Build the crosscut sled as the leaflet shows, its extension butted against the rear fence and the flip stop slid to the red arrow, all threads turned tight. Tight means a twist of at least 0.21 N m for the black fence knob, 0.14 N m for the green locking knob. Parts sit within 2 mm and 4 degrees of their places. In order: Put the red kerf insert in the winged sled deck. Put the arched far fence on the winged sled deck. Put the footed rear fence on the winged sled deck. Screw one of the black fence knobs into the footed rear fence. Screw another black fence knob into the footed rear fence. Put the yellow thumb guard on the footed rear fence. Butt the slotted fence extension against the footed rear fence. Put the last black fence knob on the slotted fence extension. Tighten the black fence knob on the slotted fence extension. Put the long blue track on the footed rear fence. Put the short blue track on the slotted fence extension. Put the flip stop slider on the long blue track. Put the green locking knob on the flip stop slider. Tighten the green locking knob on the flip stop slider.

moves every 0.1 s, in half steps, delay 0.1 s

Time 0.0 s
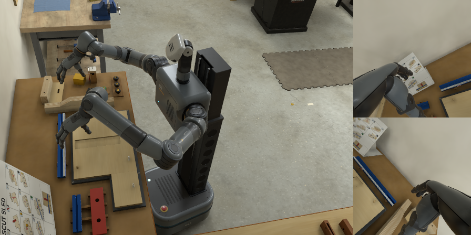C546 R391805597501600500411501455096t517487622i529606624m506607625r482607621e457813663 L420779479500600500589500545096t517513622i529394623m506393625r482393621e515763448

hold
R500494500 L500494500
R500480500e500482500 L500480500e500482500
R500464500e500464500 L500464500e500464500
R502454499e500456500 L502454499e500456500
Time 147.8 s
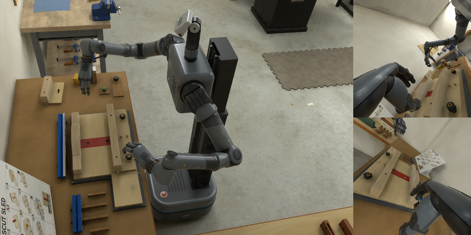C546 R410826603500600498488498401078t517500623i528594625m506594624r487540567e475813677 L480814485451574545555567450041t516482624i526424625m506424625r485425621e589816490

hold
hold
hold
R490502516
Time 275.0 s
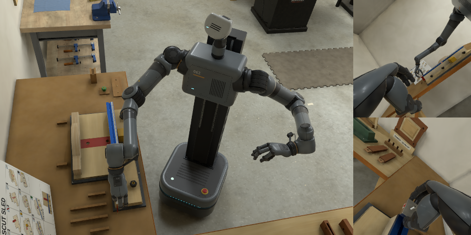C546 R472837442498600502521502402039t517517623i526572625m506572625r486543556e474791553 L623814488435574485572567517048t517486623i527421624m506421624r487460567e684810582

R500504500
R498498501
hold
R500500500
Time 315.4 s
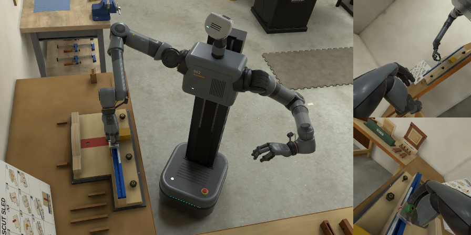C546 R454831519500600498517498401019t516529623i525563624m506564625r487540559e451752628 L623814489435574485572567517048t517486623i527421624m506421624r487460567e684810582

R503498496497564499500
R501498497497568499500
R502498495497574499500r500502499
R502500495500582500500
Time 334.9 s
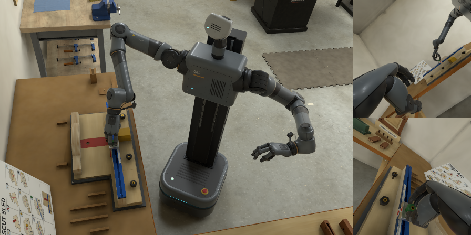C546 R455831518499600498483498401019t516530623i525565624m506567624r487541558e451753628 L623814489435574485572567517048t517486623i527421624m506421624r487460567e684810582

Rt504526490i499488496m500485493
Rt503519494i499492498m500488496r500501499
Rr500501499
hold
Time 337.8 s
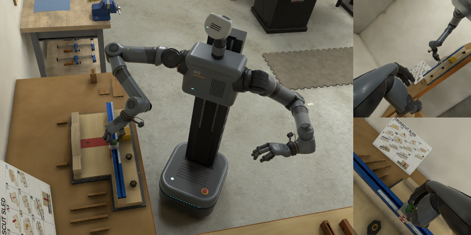C546 R455831517498600498408497460019t514530623i525564624m506567625r486543556e446772613 L623814488435574485572567517048t517486623i527421624m506421624r487460567e684810582

R500498500
R500498500500502500500
R499498503500508500500t510528489
R499498503501512502500
hold
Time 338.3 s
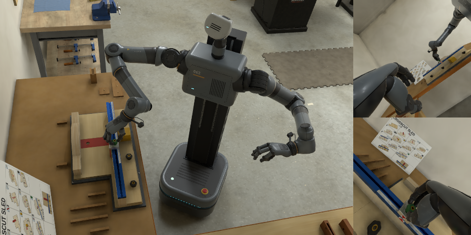C546 R455831517498600499407497463019t515530623i525564624m506566624r486543556e446773612 L623814489435574485572567517048t517486623i527421624m506421624r487460567e684810582

hold
R499498503500500500500
R499498503500488500500
R499498503500474500500
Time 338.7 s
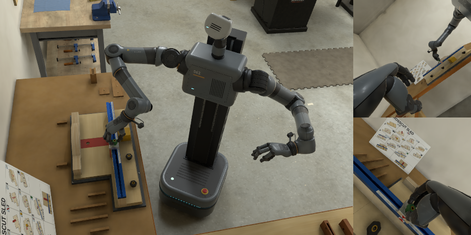C546 R455831517497600499407497464019t516530623i525564624m506566624r486543556e446774611 L623814488435574485572567517048t517486623i527421624m506421624r487460567e684810582

R497498504500468500500
R499498503500470500500
R499498503500482500500
Rt503528489m500485493
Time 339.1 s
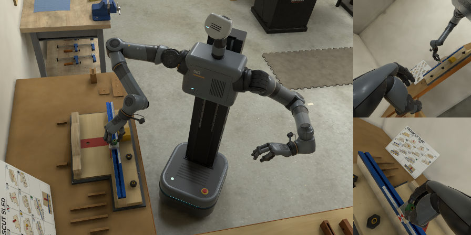C546 R455831517498600499418497443018t520530623i525565624m506566624r486543556e446768617 L623814489435574485572567517048t517486623i527421624m506421624r487460567e684810582

hold
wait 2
R501498502t501527489
R502498504
hold
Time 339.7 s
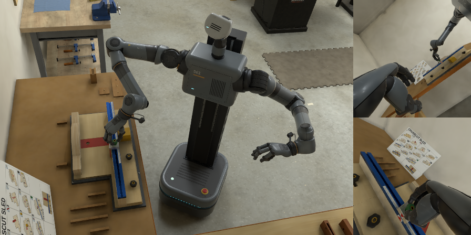C546 R455831517498600499418498443018t520530623i525565624m506566624r486543556e446768618 L623814488435574485572567517048t517486623i527421624m506421624r487460567e684810582

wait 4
R501500502t500514496i500494498m500492497
Rt501500500i500499500m500499500
Rt500499500i500501500m500501500
Rt500499500i500501500m500501500
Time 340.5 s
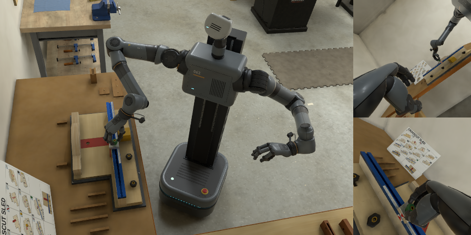C546 R455831518498600499418497443021t520529623i525566624m506567625r486543556e446768618 L623814489435574485572567517048t517486623i527421624m506421624r487460567e684810582

Rt500499500i500502500m500502500
Rt500498500i500502500m500502500
Rt499490500i501509500m500508500r500499504
R500498500t498491500r500499505
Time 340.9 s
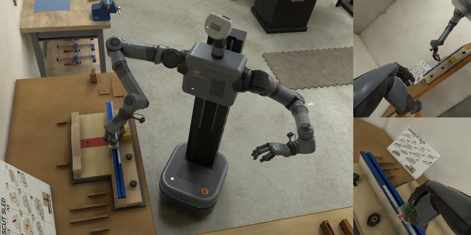C546 R455831518498600499418497443026t520527623i525568624m506569625r486543556e446768618 L623814489435574485572567517048t517486623i527421624m506421624r487460567e684810582

R500486500i500505500m500504500r500500506
R500472500r500499505
R500466500t499499500r500499505
R500466500
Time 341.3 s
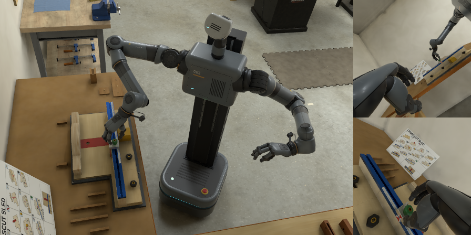C546 R455827518498600498418497443040t518519623i526575624m506575625r487541563e446766619 L623814489435574485572567517048t517486623i527421624m506421624r487460567e684810582

R500480500r500499502
hold
Rr500500501
hold
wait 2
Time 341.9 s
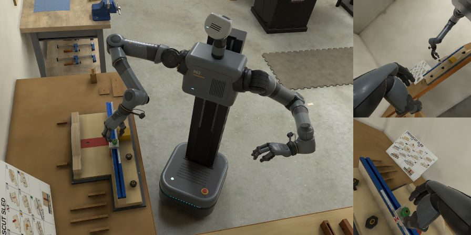C546 R455824518498600499418497443040t517518623i526575624m506575625r487540566e447764619 L623814489435574485572567517048t517486623i527421624m506421624r487460567e684810582

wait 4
R512480503t500494500i501506500m500506500
R523458507t500490500i501510500m500510500
R526440508
R526432508
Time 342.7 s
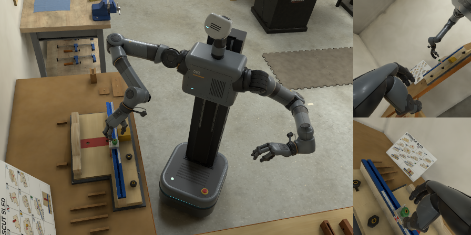C546 R458819518498600498418497443050t517514623i527580625m506580625r487541567e447762619 L623814489435574485572567517048t517486623i527421624m506421624r487460567e684810582

R523442507
R515460504
R507480501
hold
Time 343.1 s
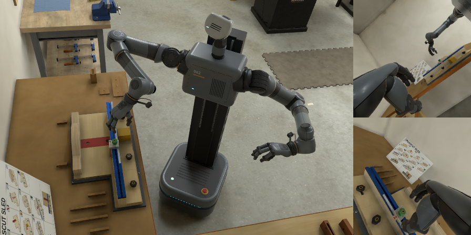C546 R462807519498600498418497443060t517509623i527585624m506585625r487541567e448758620 L623814489435574485572567517048t517486623i527421624m506421624r487460567e684810582

R500500500
hold
hold
hold
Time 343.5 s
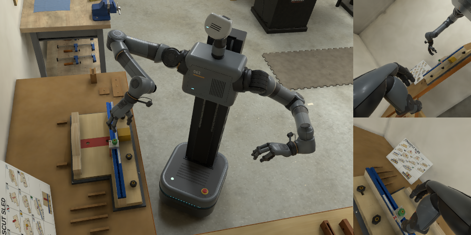C546 R463806519498600499418497443060t517509623i527585624m506585625r487541567e448758619 L623814489435574485572567517048t517486623i527421624m506421624r487460567e684810582

R500500500
hold
hold
hold
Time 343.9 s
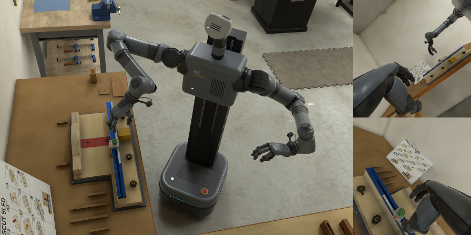C546 R463806519498600499418497443060t517509623i527585624m506585625r487541567e448758619 L623814489435574485572567517048t517486623i527421624m506421624r487460567e684810582

done
